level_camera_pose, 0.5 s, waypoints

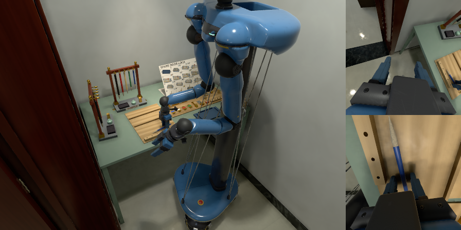R -64 1030 1197, 0 100 0, -61 0 80, 36. L -100 788 737, -66 75 9, 0 -11 99, 62. Base. Camera 1851, -1 61 79, 100 1 0
R484757549500600500439500580036 L475697434434575509500489599062 B500500500

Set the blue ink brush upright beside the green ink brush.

R484758549500600500439500580001 L475697434434575509500489599061
